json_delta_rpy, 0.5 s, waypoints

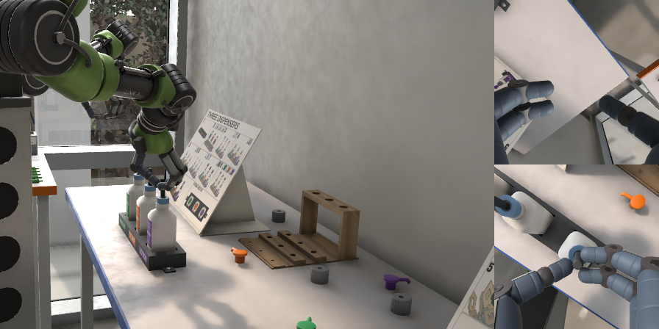R 225 -102 164, 31 9 -94, 32 -95 1, 5, tips 0 -12 130, 12 13 131, -12 8 129. L 367 385 243, 0 0 -100, -34 94 0, 45, tips 0 32 130, 12 -31 131, -12 -31 131. Base. Camera -479 -1051 464, 69 69 -20, 71 -70 5

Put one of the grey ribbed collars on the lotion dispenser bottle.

{"right": {"position": {"x": 21.4, "y": -21.1, "z": 40.0}, "rotation": {"roll": -2.4, "pitch": 7.8, "yaw": -6.4}, "grip": 0.36, "thumb": {"thumb_x": 0.0, "thumb_y": -20.6, "thumb_z": 0.1}, "index": {"index_x": 0.0, "index_y": 18.5, "index_z": 0.1}, "middle": {"middle_x": 0.0, "middle_y": 22.2, "middle_z": 1.9}}, "left": {"position": {"x": 0.5, "y": 0.6, "z": -0.4}, "grip": 0.35, "thumb": {"thumb_x": 0.0, "thumb_y": 0.1, "thumb_z": -0.4}, "index": {"index_x": 0.0, "index_y": 0.0, "index_z": -0.7}, "middle": {"middle_x": 0.0, "middle_y": 0.0, "middle_z": -0.7}}, "base": {"forward": 0.0, "left": 0.3, "turn_left": 0.0}}
